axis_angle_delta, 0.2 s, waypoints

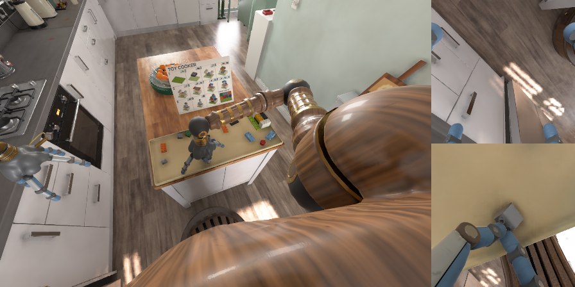R 440 -113 43, 0 0 -100, -98 -21 0, 0, tips 0 -8 179, 131 0 168, 0 8 179, -131 0 169. L 579 504 162, 0 0 -100, 0 -100 0, 195, tips 0 110 179, 110 0 179, 0 -110 179, -110 0 179. Camera 99 -26 766, 48 -22 -85, -42 -91 0

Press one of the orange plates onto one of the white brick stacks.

right position: 0.1 0.0 0.2; rotation: -0.61 -0.66 0.44 0.1; gripper: 0.0; thumb: 0.0 0.5 -0.2; index: 0.0 0.0 0.0; middle: 0.0 -0.5 -0.3; ring: 0.0 0.0 0.0
left position: 0.0 0.0 0.0; rotation: 0.81 -0.57 -0.12 0.1
